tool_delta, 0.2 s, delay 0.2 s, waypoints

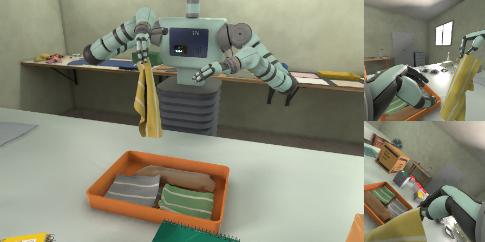R -129 112 859, 8 94 -32, -14 -31 -94, 0, tips 13 37 104, 18 42 106, 3 38 105. L 64 170 840, -77 62 16, 40 26 88, 34, tips 13 -16 104, 18 -63 106, 4 -63 105. Base. Camera 470, 1 37 93, 100 -3 0

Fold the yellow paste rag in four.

R502500501500500500501t505535478i497474485m501488492 L501499500499500499500t500500500i500500500m500500500 B500500500
